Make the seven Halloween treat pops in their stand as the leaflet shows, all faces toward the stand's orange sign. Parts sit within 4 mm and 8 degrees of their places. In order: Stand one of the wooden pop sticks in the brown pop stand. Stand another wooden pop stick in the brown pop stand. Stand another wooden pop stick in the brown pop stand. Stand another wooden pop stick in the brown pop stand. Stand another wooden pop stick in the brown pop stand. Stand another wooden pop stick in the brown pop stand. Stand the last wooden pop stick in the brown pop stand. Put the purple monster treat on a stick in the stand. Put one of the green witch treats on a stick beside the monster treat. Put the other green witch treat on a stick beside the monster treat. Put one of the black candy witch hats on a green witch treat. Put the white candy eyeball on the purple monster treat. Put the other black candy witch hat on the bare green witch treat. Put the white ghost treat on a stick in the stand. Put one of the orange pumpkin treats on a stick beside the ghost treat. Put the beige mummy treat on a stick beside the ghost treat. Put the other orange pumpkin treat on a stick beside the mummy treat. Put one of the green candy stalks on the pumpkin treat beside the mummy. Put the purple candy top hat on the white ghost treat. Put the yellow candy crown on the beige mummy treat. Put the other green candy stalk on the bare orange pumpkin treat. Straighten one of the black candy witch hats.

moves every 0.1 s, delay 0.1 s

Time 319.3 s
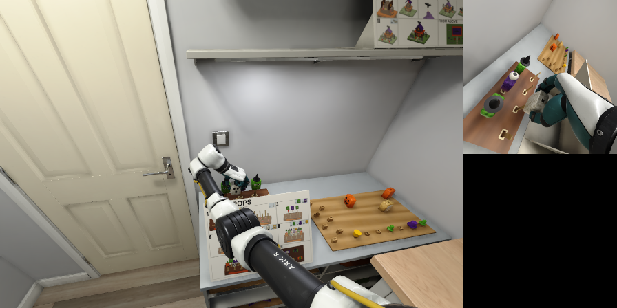C533 R505639394500600500598500519041t516516624i524573625m506573625r490543556l478542550e505599313 E477533

hold
hold
R500507498
R501515497
R502519497
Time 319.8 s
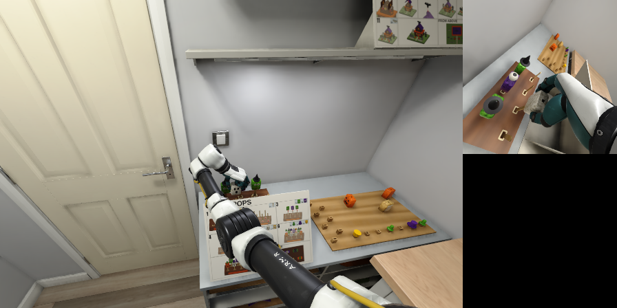C533 R505640394500600500598500519041t514516624i524573625m506573625r490543556l478542550e505599313 E477533

R502515498
R501509499
hold
hold
hold
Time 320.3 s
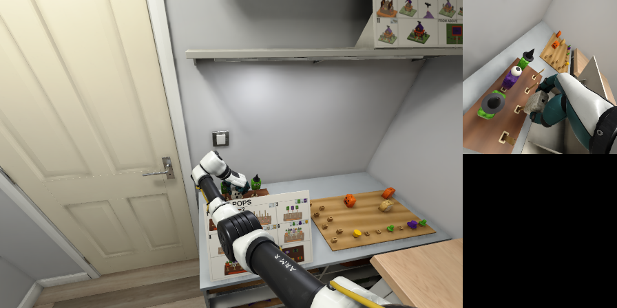C533 R506647394500600500598500519041t514516624i524573625m506573625r490543556l478542550e505601312 E477533

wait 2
R499499498
R499501498
R499503498
R500504498
R500504498
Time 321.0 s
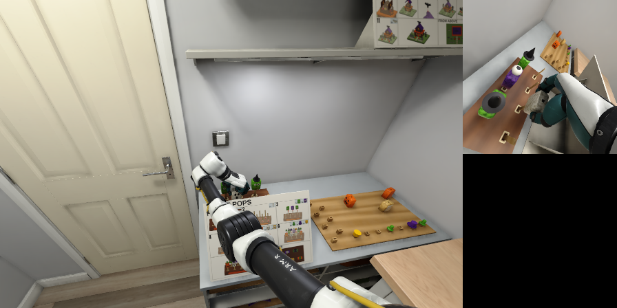C533 R506648394500600500598500519041t514516624i524573625m506573625r490543556l478542550e505601312 E477533

R500504499t502512498
R500503499
R500503499
R500504499
R500504499
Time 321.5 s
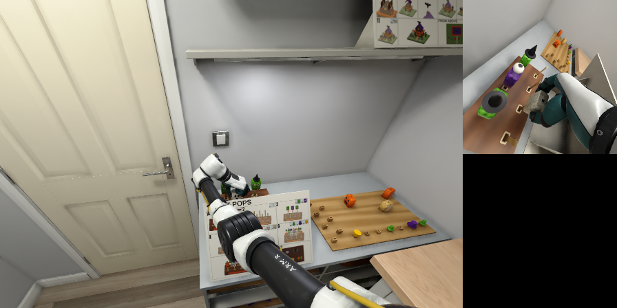C533 R506651394500600500598500519041t515516624i524573625m506573625r490543556l478542550e506601312 E477533

R499503499
R499503499
R499504499
R500504499
R500504499
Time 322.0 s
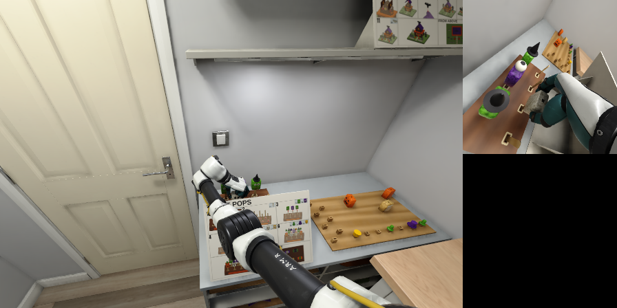C533 R506654394500600500598500519041t515516624i524573625m506573625r490543556l478542550e505600313 E477533

R500503499
R500502499
Rt500512498
hold
hold
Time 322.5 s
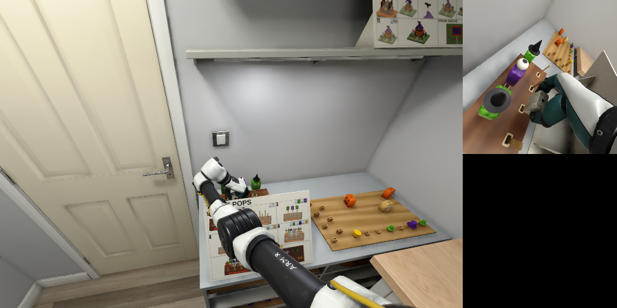C533 R506656395500600500598500519041t515516624i524573625m506573625r490543556l478542550e506599313 E477533

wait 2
Rt500506500i500497500m500497500
Rt501500500i500499500m500499500
Rt500498500i500502500m500502500
Rt500496500i500504500m500504500
Rt500491500i500513500m500513500r500499502l500499501
Rr500500504l501498505
Rt500496500i500507500m500507500r500499505l500499504
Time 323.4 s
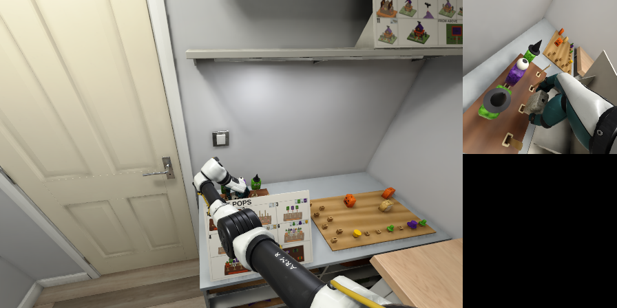C533 R506656395500600500598500519053t515511624i524579626m506579626r490543556l478542551e506599313 E477533

Rt500501500r500497505l501498504
R499491498r500497504l501499504
R499478498t500501500r500498503l501499504
R501461498r500500502
R505448498500498500500r500500502
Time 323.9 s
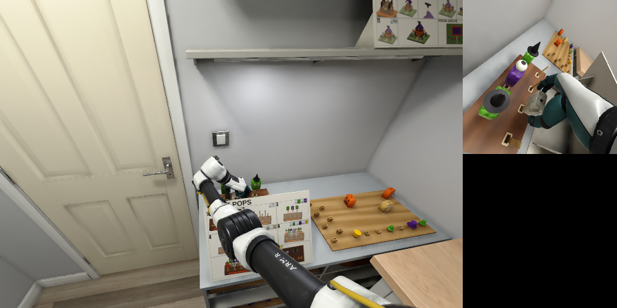C533 R506652395500600500598500519063t515508624i524586626m506586625r490540564l479539558e505600313 E477533

R517451498500492500500l500500501
R533469497500484500500r500501501
R547489495499477499500
R555505494500473499500
R557514495500472499500
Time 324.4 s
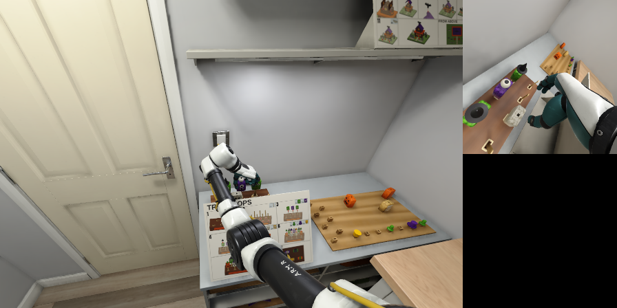C533 R518636394500600500593500537063t515508624i524586626m506586625r490540566l479539560e514609310 E477533

R554518495500474500500
R548516496500476500500
R537512496500481500500
R526508497501487500500
R513503498501493500500
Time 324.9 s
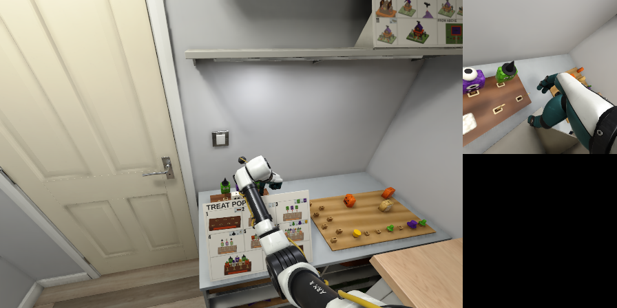C533 R542644393500600500570500572063t515508624i524586626m506586625r490540566l479539560e538624301 E477533

R504500498
hold
hold
hold
B500498500
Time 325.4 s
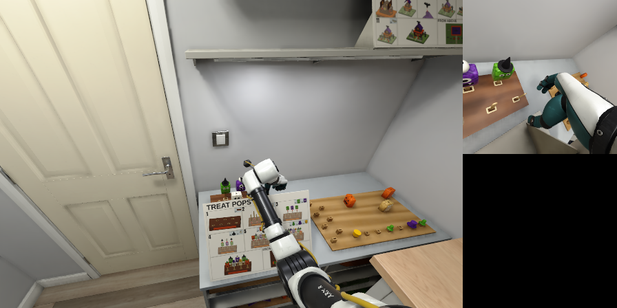C533 R546645393500600500565500576063t515508624i524586626m506586625r490540566l479539560e544625299 E477533

B499493500
B498486500
B497480500
B496475501
B495469501
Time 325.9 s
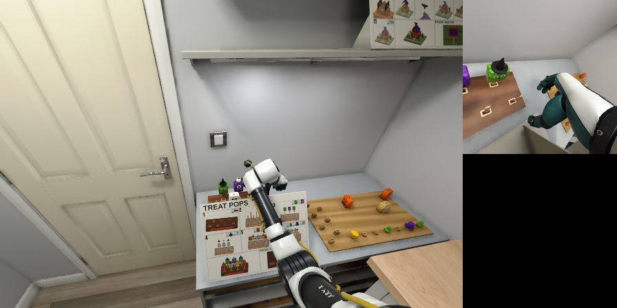C533 R547645393500600500565500576063t515508624i524586626m506586625r490540566l479539560e545625300 E477533

B494464500
B494461500
B493457501
B493454501
B492452500
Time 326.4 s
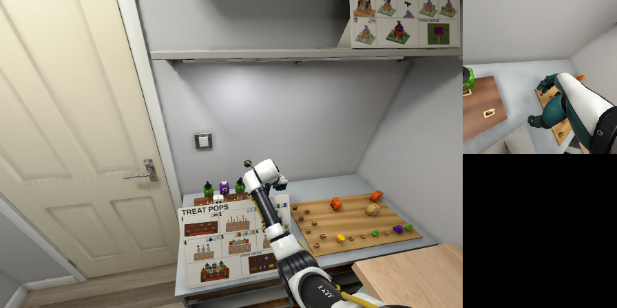C533 R546645393500600500565500576063t515508624i524586626m506586625r490540566l479539560e544625300 E477533

B492451500
B492452501
B493453501
B493455500
B493457500
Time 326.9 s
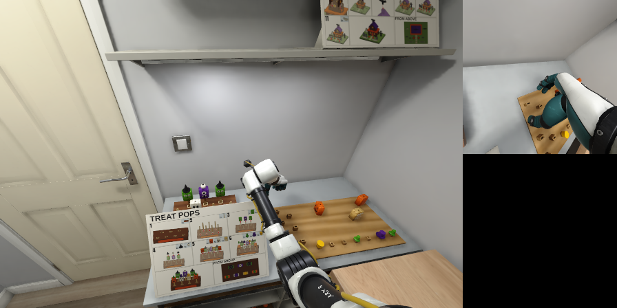C533 R545645393500600500565500576063t515508624i524586626m506586625r490540566l479539560e543625299 E477533

B494461501
B495465501
B495471500
B496476500
B497481500
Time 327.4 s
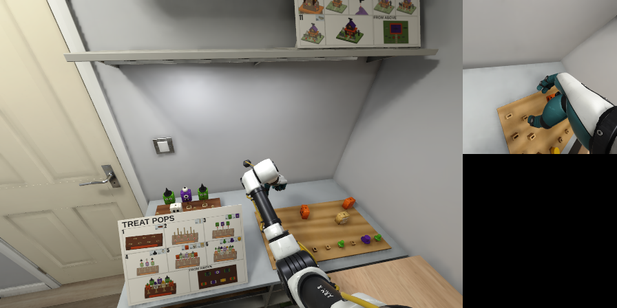C533 R545645392500600500565500576063t515508624i524586626m506586625r490540566l479539560e542625299 E477533

B498487500
hold
hold
hold
hold
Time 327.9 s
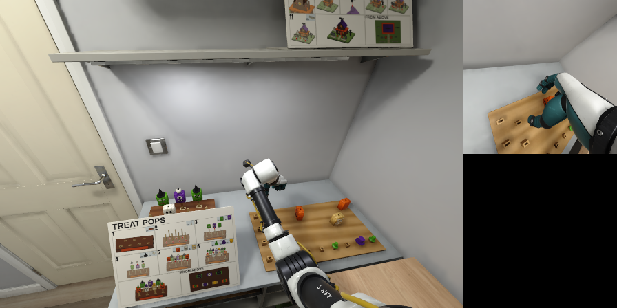C533 R545645392500600500565500576063t515508624i524586626m506586625r490540566l479539560e542625299 E477533

hold
hold
hold
hold
hold
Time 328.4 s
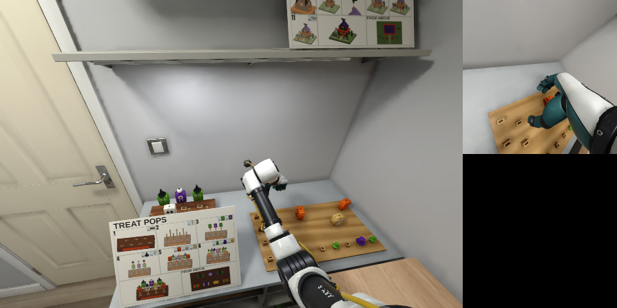C533 R546645393500600500565500576063t515508624i524586626m506586625r490540566l479539560e544625299 E477533

R510503498500495500500
R522509497500489500500
R537515496500483500500
R544518496500478500500
R551521496500475500500
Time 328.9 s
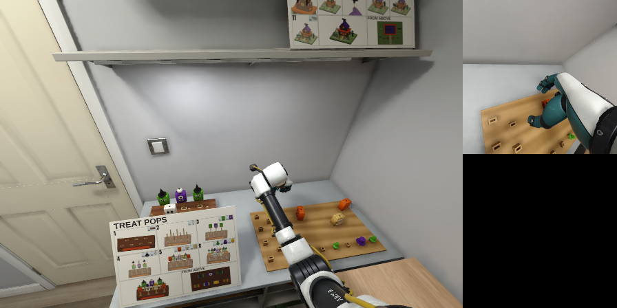C533 R556650392500600500552500586063t515508624i524586626m506586625r490540566l479539560e561625294 E477533

R553523496501473500500
R550521496501475500500
R544518496501477500500
R536514497500482501500
R527511498500487501500
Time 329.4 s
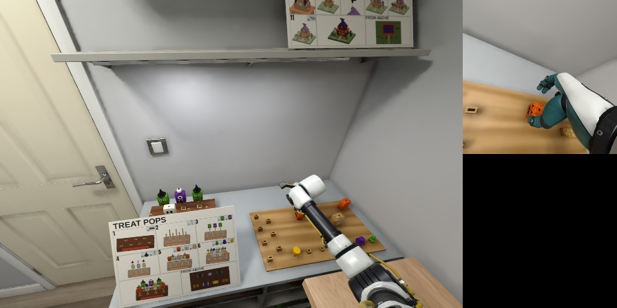C533 R577660391500600500516500599063t515508624i524586626m506586625r490540566l479539560e585616287 E477533

R515505498500493500500
R505501499501497500500
hold
hold
hold
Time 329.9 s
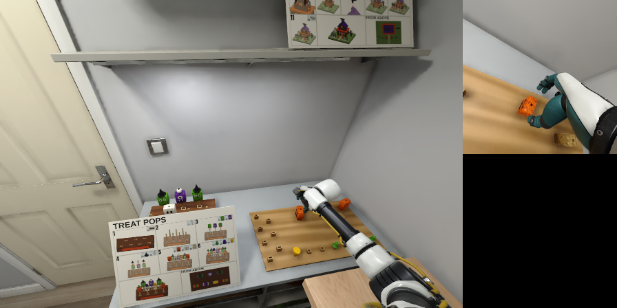C533 R585663391500600500503500600063t515508624i524586626m506586625r490540566l479539560e592612286 E477533

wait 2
R500508499
R501518499
R500526499
R500525500500499499500
R499522500
